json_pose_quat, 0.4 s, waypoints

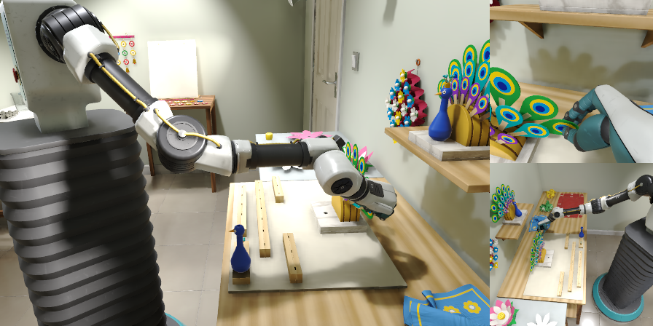R 542 -575 909, 42 41 -81, 76 -64 6, 0, tips 15 40 124, 23 51 125, 7 52 125, -10 43 56, -22 42 51. Base. Camera -149 -1041 1332, 53 77 -35, 82 -57 -4
{"arm": {"position": [0.542, -0.575, 0.909], "rotation": [0.101, -0.859, -0.409, -0.290], "gripper": 0.000, "thumb": [0.015, 0.040, 0.124], "index": [0.023, 0.051, 0.125], "middle": [0.007, 0.052, 0.125], "ring": [-0.010, 0.043, 0.056], "little": [-0.022, 0.042, 0.051]}, "base": [0.000, 0.000, 0.000]}

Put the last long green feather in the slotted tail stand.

{"arm": {"position": [0.544, -0.573, 0.909], "rotation": [0.101, -0.859, -0.409, -0.289], "thumb": [0.016, 0.053, 0.119], "index": [0.021, 0.043, 0.122], "middle": [0.006, 0.047, 0.122], "little": [-0.021, 0.042, 0.051]}}
